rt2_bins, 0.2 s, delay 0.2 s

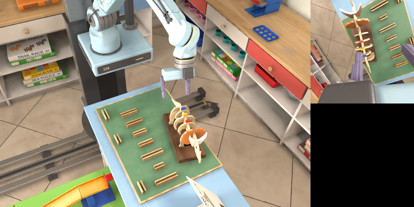R 709 90 288, 39 -10 -91, -25 -97 1, 72. Camera 1331 -326 1021, -61 29 -73, 43 90 0

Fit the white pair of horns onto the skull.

1 128 128 128 128 128 128 1
